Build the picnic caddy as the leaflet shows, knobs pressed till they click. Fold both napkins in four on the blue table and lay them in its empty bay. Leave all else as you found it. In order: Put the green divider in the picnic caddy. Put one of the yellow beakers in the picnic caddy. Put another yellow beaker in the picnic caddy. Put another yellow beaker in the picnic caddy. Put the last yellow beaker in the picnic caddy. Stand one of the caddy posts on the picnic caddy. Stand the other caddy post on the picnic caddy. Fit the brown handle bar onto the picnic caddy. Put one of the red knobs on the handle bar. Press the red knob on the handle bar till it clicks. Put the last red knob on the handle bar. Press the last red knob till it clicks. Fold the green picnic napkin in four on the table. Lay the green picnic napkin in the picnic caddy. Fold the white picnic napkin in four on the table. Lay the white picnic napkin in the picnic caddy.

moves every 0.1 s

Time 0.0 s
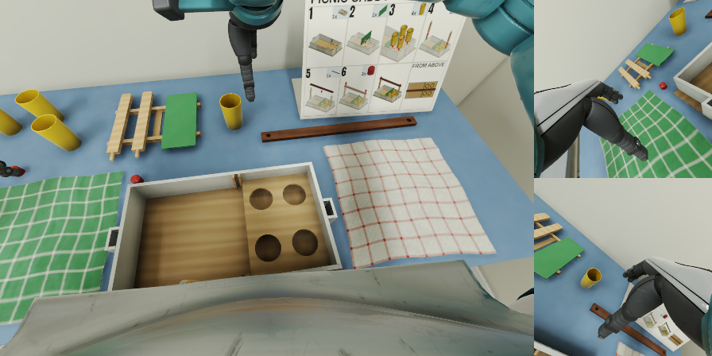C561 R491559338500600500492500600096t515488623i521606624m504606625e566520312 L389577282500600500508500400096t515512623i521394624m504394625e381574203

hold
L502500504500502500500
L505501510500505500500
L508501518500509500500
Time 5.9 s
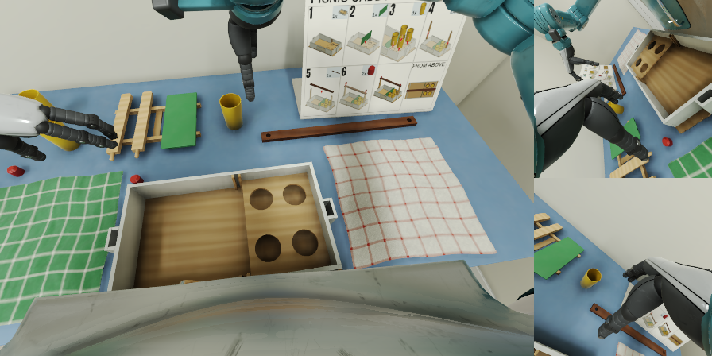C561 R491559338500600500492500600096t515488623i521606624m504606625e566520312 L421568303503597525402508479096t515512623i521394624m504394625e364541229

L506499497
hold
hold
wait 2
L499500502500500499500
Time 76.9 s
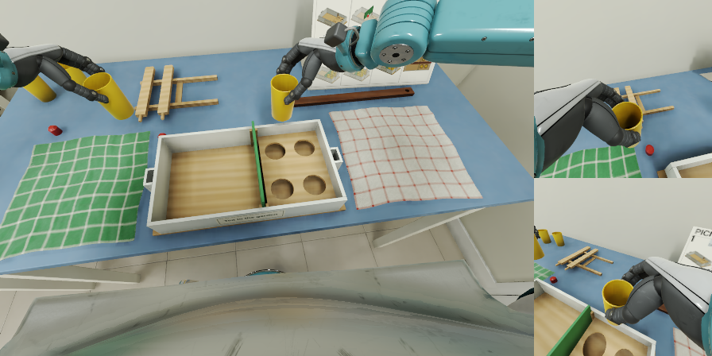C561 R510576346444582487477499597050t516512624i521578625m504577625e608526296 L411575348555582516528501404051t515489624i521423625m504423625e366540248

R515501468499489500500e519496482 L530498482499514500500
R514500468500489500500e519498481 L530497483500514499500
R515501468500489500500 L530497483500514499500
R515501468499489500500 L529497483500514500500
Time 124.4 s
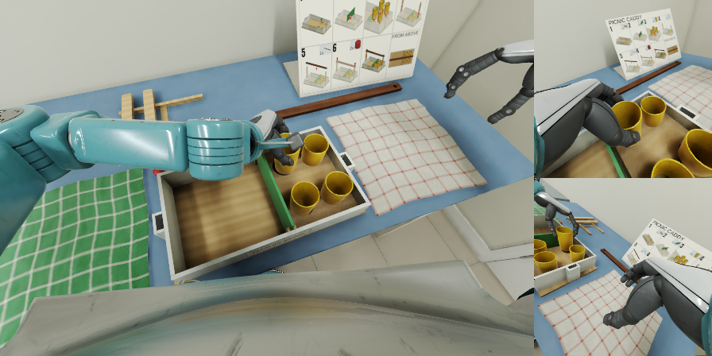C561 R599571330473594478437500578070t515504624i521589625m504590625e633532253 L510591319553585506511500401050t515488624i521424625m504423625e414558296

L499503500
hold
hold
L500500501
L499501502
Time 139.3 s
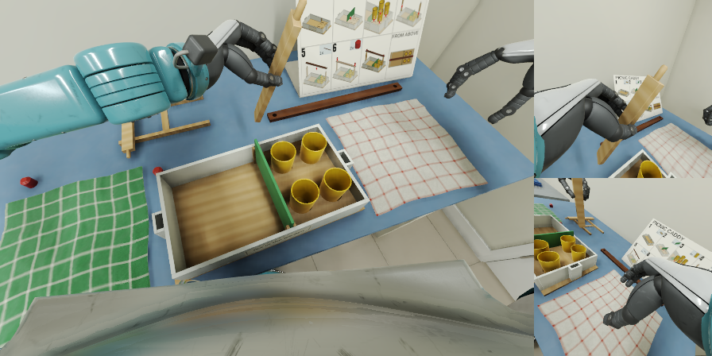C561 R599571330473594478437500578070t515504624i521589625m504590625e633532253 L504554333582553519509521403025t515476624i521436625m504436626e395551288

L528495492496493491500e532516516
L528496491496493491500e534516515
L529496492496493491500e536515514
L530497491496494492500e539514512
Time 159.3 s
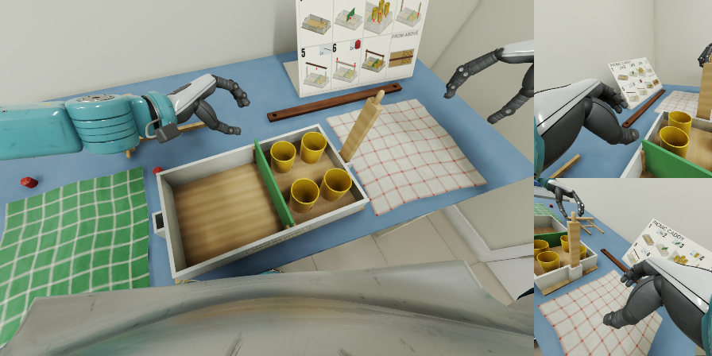C561 R599571330473594478437500578070t515504624i521589625m504590625e633532253 L483578331565575512477535409046t515484624i521423626m504423626e380538276

L467497511505509512500e492459489
L467497510505509512500
L468497510505510512500
L468498510505510512500
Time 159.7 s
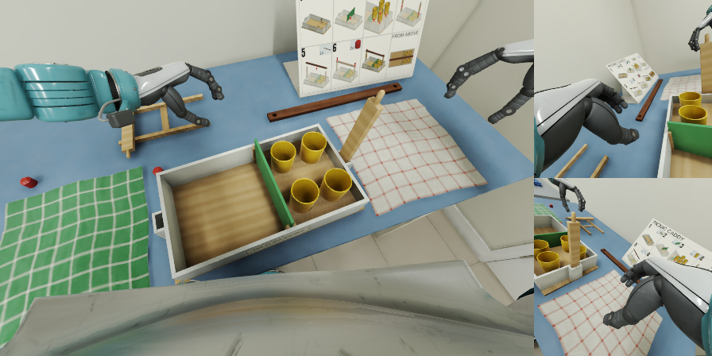C561 R599570330473594478437500578070t515504624i521589625m504590625e634532253 L468576335553584510458536417046t515484624i521423626m504423626e378520271

L466503510505509512500
L465508510506509512500e507474497
L468511508505508511500e503489498
L472512506503507510500e498500497
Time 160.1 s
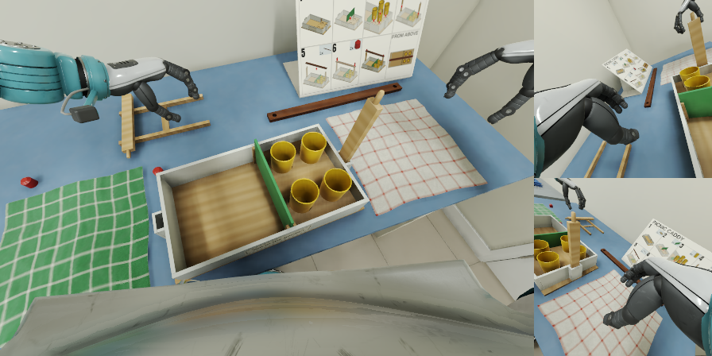C561 R599571330473594478437500578070t515504624i521589625m504590625e633532253 L453579340540591511442534426046t515484624i521423626m504423626e380509270

L474512506503507510500e496505497
L470514507504508511500e496507498
L466515508505509511500e495510498
L465516509506509512500e494514498
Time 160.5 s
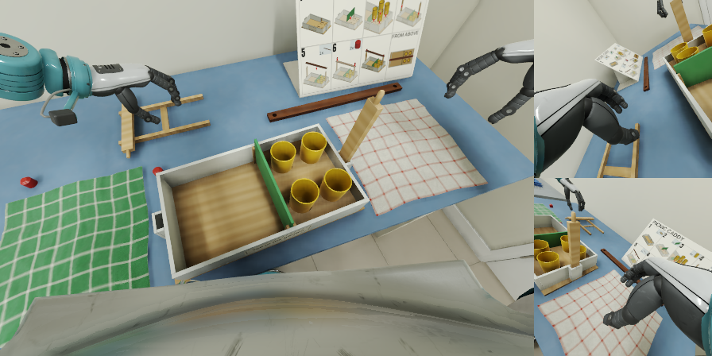C561 R599570330473594478437500578070t515504624i521589625m504590625e633532253 L440585343527596513429529436046t515484624i521423626m504423626e378512268

L465516509506509512500e494515498
L465516508505510512500e494516498
L465515508505510512500e494517499
Re500500500 L465516508505509512500e495519499
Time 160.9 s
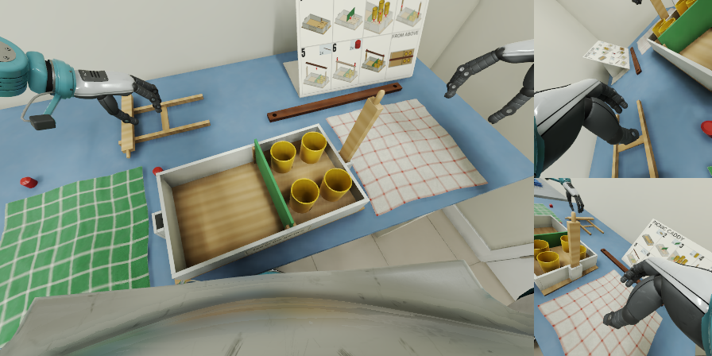C561 R599570330473594478437500578070t515504624i521589625m504590625e633532253 L424592346512598518416519449046t515484624i521423626m504423626e376519267

L465516509505509512500e496519498
L465515508506509512500e497517499
L465517508506509512500e499515501
L468519508505509511500
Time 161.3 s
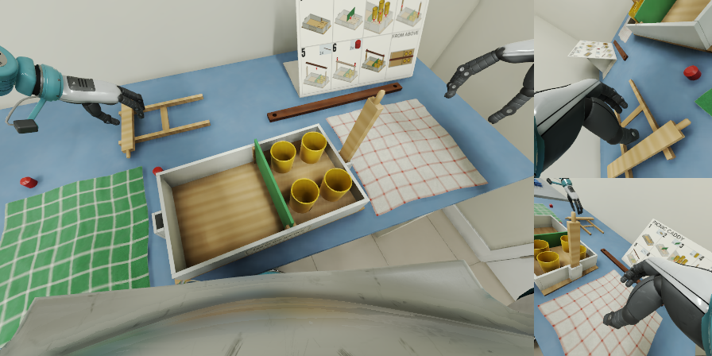C561 R599570330473594478437500578070t515504624i521589625m504590625e633532253 L408599350497597525408507463046t515484624i521423626m504423626e374527267

L474523508504508510500
L484528507
L492530506
L497525504
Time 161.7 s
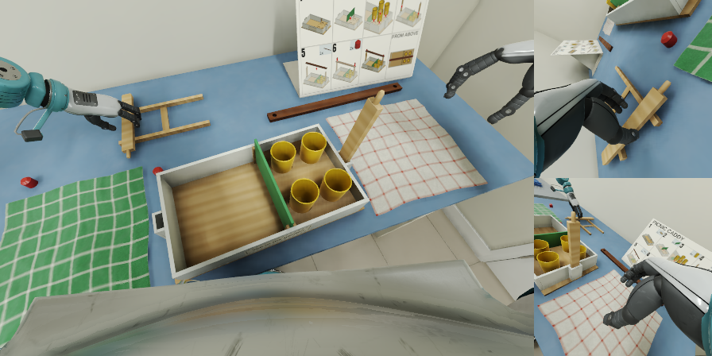C561 R599571330473594478437500578070t515504624i521589625m504590625e633532253 L400611354491595529405500470046t515484624i521423626m504423626e376534271

L499516503
L501508501
hold
L500500500
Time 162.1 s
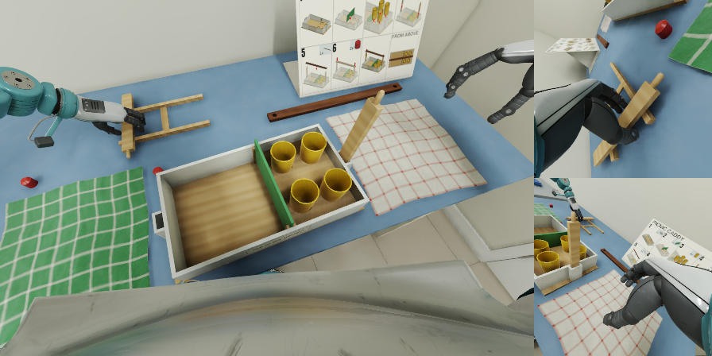C561 R599571330473594478437500578070t515504624i521589625m504590625e633532253 L400615354491595529405500469046t515484624i521423626m504423626e378537273

hold
hold
Lt500496500i500505500m500504500
Lt500495500i500506500m500505500
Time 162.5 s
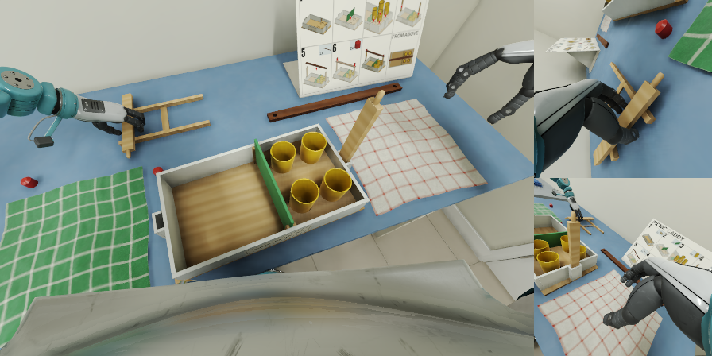C561 R599571330473594478437500578070t515504624i521589625m504590625e633532253 L399615354491595529405500469043t515483625i521425626m504425626e378537273

Li500506500m500506500
Lt500495500i500506500m500506500
Lt500496500i500506500m500506500
Lt500496500i500506500m500506500
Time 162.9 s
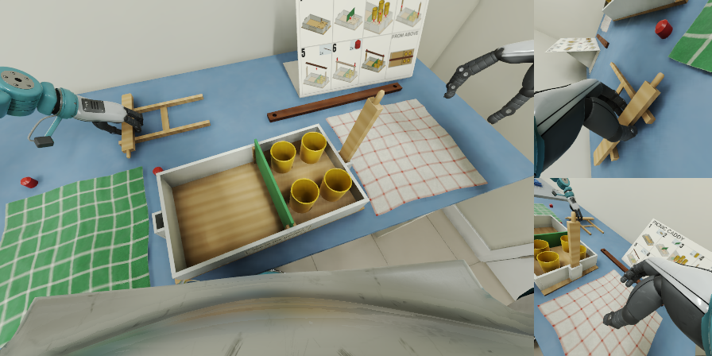C561 R599571330473594478437500578070t515504624i521589625m504590625e633532253 L399615354491595529405500469030t515477625i521433626m504432626e378537273

Lt500495500i500506500m500506500
Lt500498500m500506500
Lt500497499i500503499m500501499
Lt501491498i499506498m500502499
L500500500t501484496i499509497m500503498
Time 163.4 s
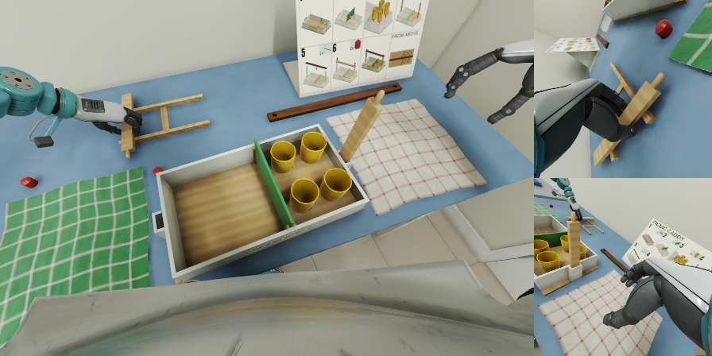C561 R599571330473594478437500578070t515504624i521589625m504590625e633532253 L399615354491595529405500469026t515477624i521436626m504435626e378537273

Lt502482496i499510497m500505498
Li500511497m500506498
hold
Lt501483496
hold
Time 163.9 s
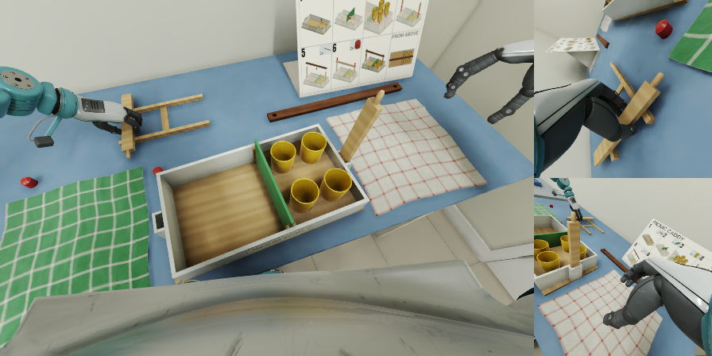C561 R599571330473594478437500578070t515504624i521589625m504590625e633532253 L399615354491595529405500469025t515475624i522436626m504435625e378537273

hold
L500492499
L500483499
L501474498
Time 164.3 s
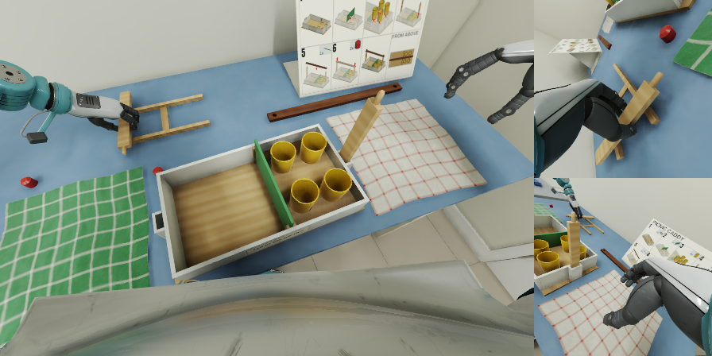C561 R599571330473594478437500578070t515504624i521589625m504590625e633532253 L399610354491595529405500469025t515475624i522436626m504435626e377535272

L502470496
L503472495499498498500
L503478495497496495500
L504482495495495493500
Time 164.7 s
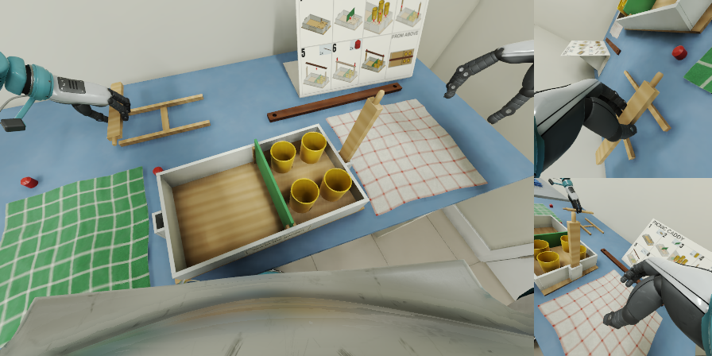C561 R599571330473594478437500578070t515504624i521589625m504590625e633532253 L401599352494596526406504465025t515475624i522436626m504435626e374529268

L504485495494494492500
L505486493494494491500
L505486493495494491500
L505487493495494491500
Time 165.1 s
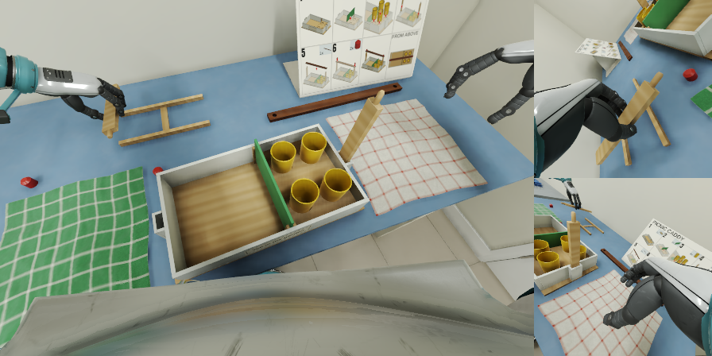C561 R599571330473594478437500578070t515504624i521589625m504590625e633532253 L403593349505598518411512456025t515475624i522436626m504435626e373527266

L505488493494493492500
L506487493494493492500
L505486493495494491500
L505487493495494491500
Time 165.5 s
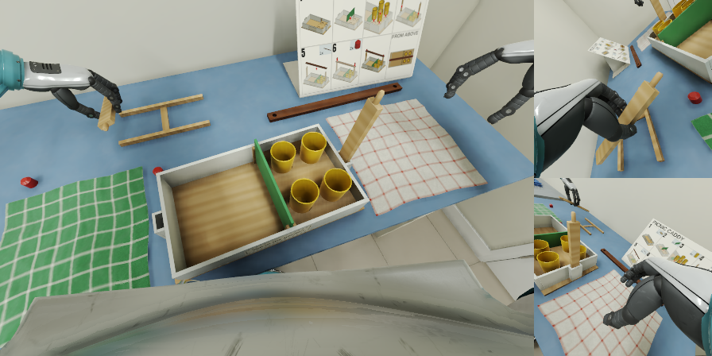C561 R599571330473594478437500578070t515504624i521589625m504590625e633532253 L406588345516598511418519447025t515475624i522436626m504435626e372526262

L505487493495494492500
L505487492494494492500
L505487492494494491500
L505487493495494491500
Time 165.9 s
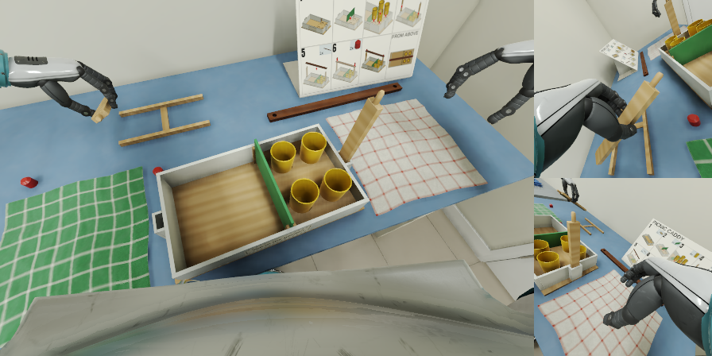C561 R599571330473594478437500578070t515504624i521589625m504590625e633532253 L409582342528596504426524438025t515475624i522436626m504435626e370526259

L505488493495494492500
L505487493494493492500
L506487492494493491500
L506488492495494491500
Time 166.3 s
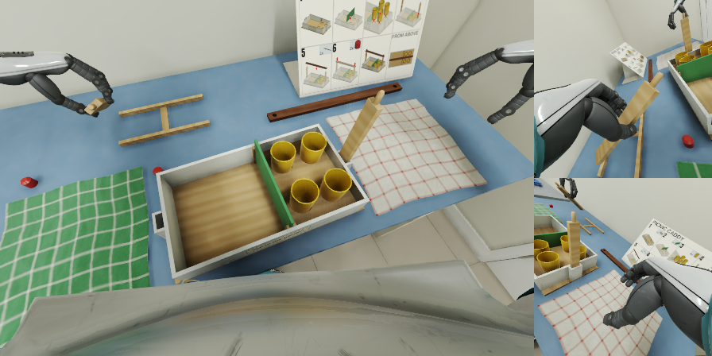C561 R599571330473594478437500578070t515504624i521589625m504590625e633532253 L412576338540592500436528428025t515475624i522436626m504435626e368525255

L505489492495494492500
L505490493495494492500
L505492493494494491500
L505492494494494491500
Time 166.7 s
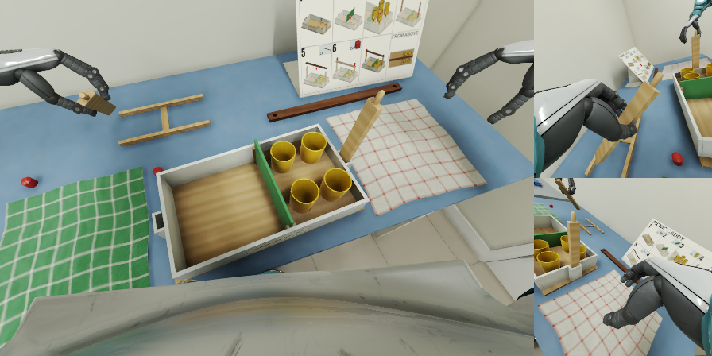C561 R599571330473594478437500578070t515504624i521589625m504590625e633532253 L414572335551586497446529421025t515475624i522436626m504435626e367526250

L504493494495493492500
L504494494495494492500
L504494493494494491500
L504494493494494491500
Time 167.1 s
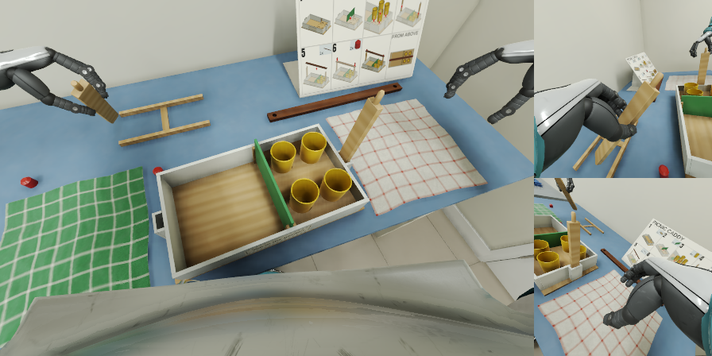C561 R599571330473594478437500578070t515504624i521589625m504590625e633532253 L417569332562578495458528414025t515475624i522436626m504435626e366527246

L504494493495493492500
L505494493495494492500
L505494494495494492500
L505494494494494491500
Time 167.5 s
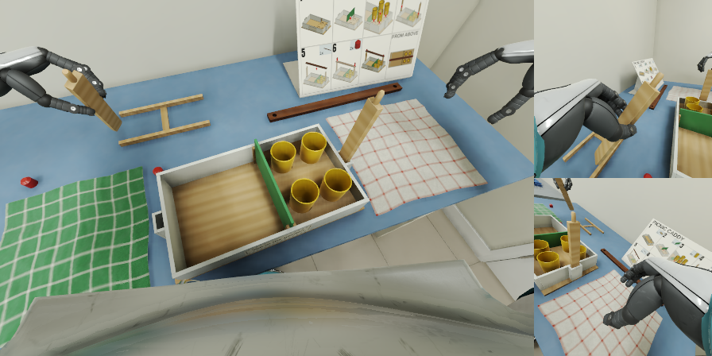C561 R599571330473594478437500578070t515504624i521589625m504590625e633532253 L419566329572570496470525408025t515475624i522436626m504435626e365529241

L505494493494494491500
L505494493495494492500
L505494493495493492500
L505494493494493491500
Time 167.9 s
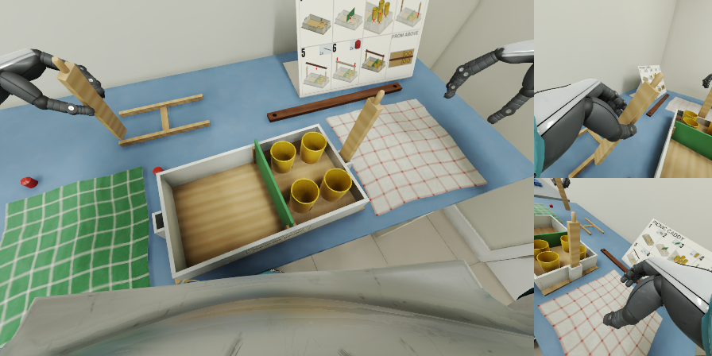C561 R599571330473594478437500578070t515504624i521589625m504590625e633532253 L421563326580560498482520404025t515475624i522436626m504435626e364531236

L505494493494494491500
L505494493495494492500
L504494493495494492500
L503496494496495494500
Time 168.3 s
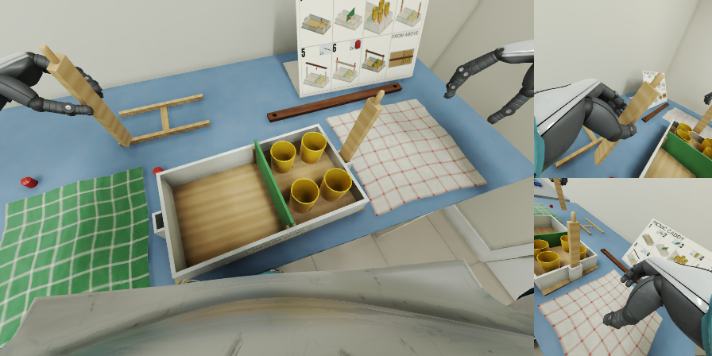C561 R599571330473594478437500578070t515504624i521589625m504590625e633532253 L424560323587549501493514401025t515475624i522436626m504435626e364534231

L503497496497497496500
L503498497498498496500
L502498497498497496500
L502498497498497496500e500501495
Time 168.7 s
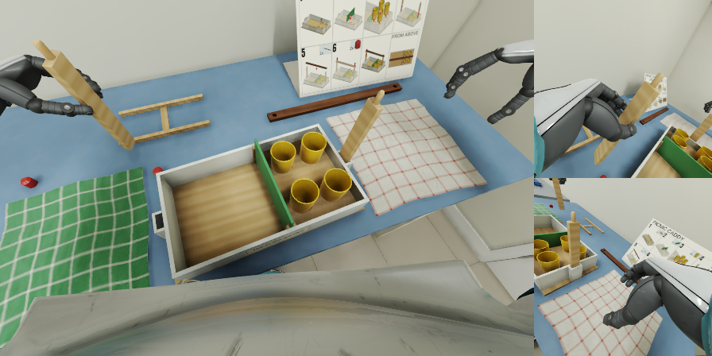C561 R599571330473594478437500578070t515504624i521589625m504590625e633532253 L425559322590544503498511401025t515475624i522436626m504435626e364536228

Re500499500 L502497497497497496500e500493496
L503497496497497496500
Re500501500 L504498495496497495500e500491495
Re500502500 L503497496496496495500e500491494
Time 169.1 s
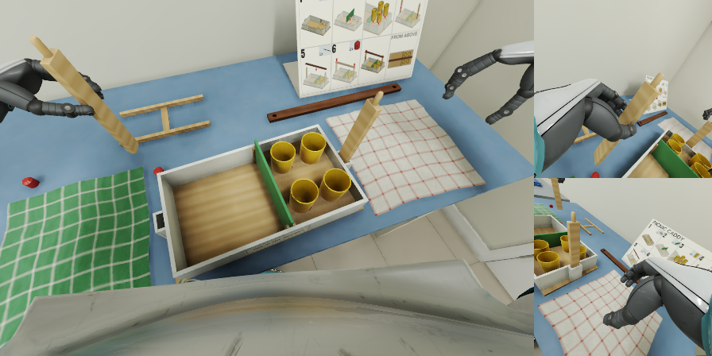C561 R599571331473594478437500578070t515504624i521589625m504590625e633533253 L426558321592539505503507400025t515475624i522436626m504435626e364534226

L504496495496495494500e501492493
Re500501500 L504496495496495494500e501493492
L503496495497496495500
L502498497498498496500t503483496
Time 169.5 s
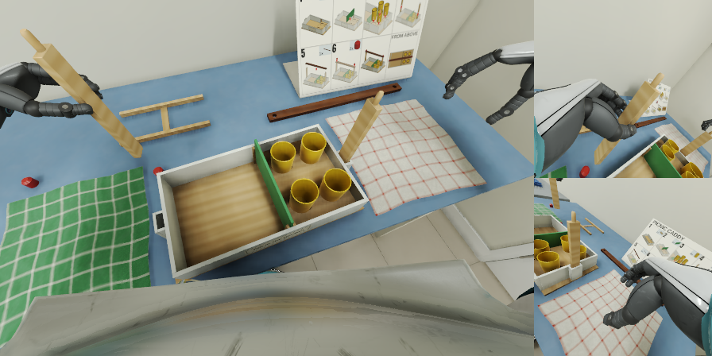C561 R599571330473594478437500578070t515504624i521589625m504590625e633533253 L428556319594532510510501400025t515475624i522436626m504435626e364531223

hold
hold
hold
B496494506
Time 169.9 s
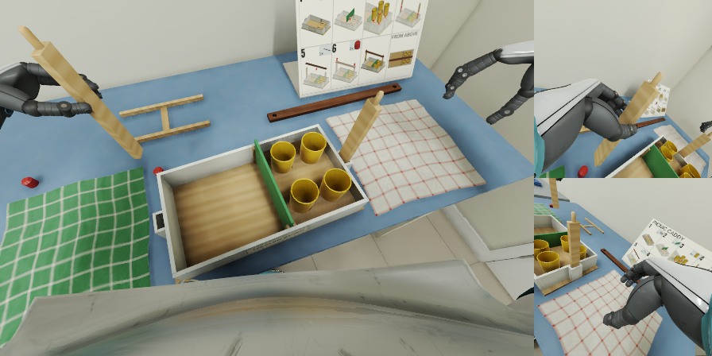C561 R599571330473594478437500578070t515504624i521589625m504590625e633533253 L428556319595531510510500401025t516475624i522436626m504435626e364531223

B490482518
L502499498 B484469531
B478458541
B475452547
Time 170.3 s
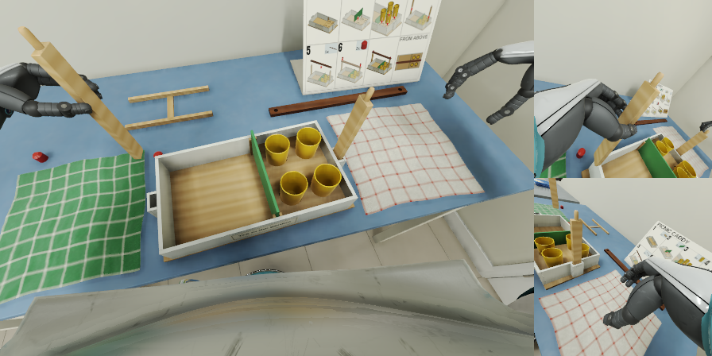C561 R599571330473594478437500578070t515504624i521589625m504590625e631533252 L428556319595531510510500400025t516475624i522436626m504435626e361531226

B474450549
B476452547
B479459541
B484469531
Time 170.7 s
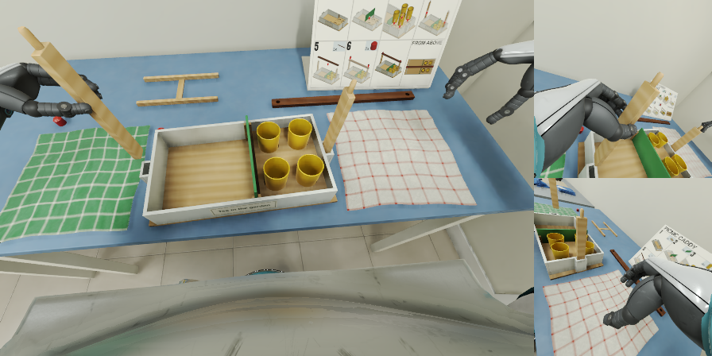C561 R599571331473594478437500578070t515504624i521589625m504590625e631533253 L427556319595531510510501401025t516475624i522436626m504435626e362531225

B490482519
hold
hold
hold
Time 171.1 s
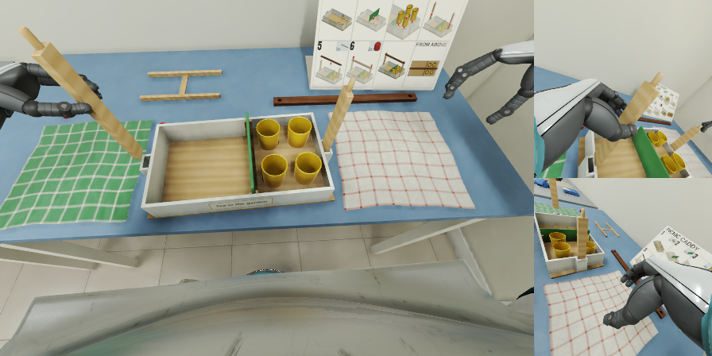C561 R599571330473594478437500578070t515504624i521589625m504590625e634533253 L428556319595531510510500401025t516475624i522436626m504435626e364531222

hold
hold
Lt501483496
hold
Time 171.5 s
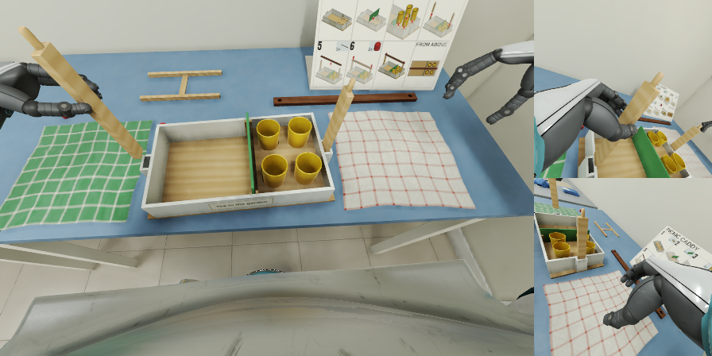C561 R599571330473594478437500578070t515504624i521589625m504590625e633533253 L428556319595531510510500401025t515475624i522436626m504435626e364531222

hold
L500502500
L500505500
L500507500
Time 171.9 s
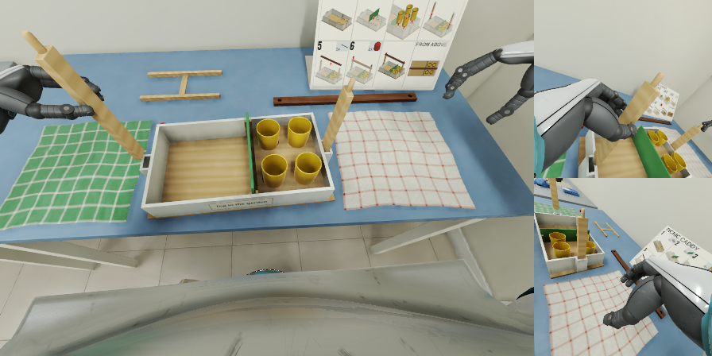C561 R599571330473594478437500578070t515504624i521589625m504590625e633533253 L428558319595531510510500400025t515475624i522436626m504435626e364531223

L499508500
L499509500
L500510500501499501500
L500509500
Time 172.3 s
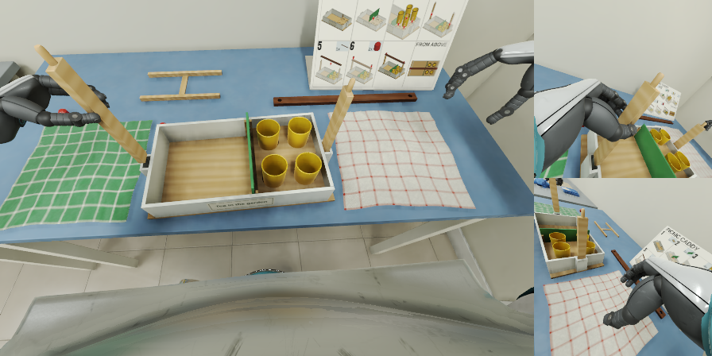C561 R599571330473594478437500578070t515504624i521589625m504590625e633533253 L427562319594531511511501401025t515475624i522436626m504435626e364532223

L500508500
L499506501
L500504501
L500502500
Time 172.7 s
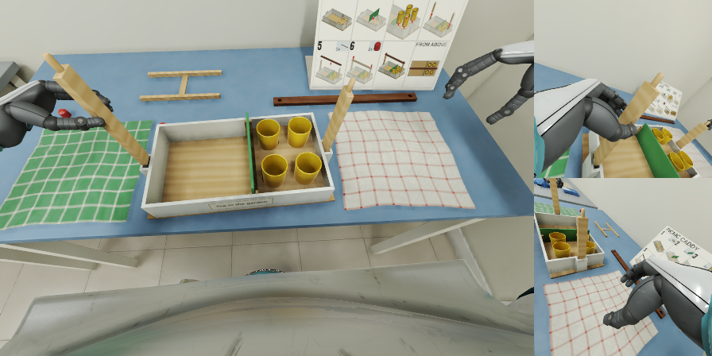C561 R599571330473594478437500578070t515504624i521589625m504590625e633533253 L427564319594531511511501401025t515475624i522436626m504435626e364532224

hold
hold
hold
L500501499
L501502499
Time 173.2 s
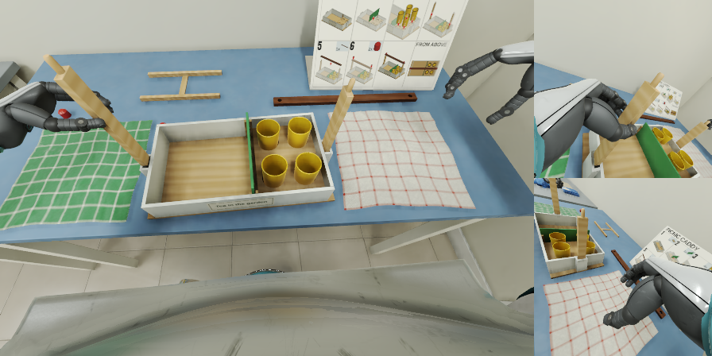C561 R599571330473594478437500578070t515504624i521589625m504590625e633533253 L427564319594531511511501401025t515475624i522436626m504435626e364532224

L501502500i499512496
L500502500
L500503500
L500504500
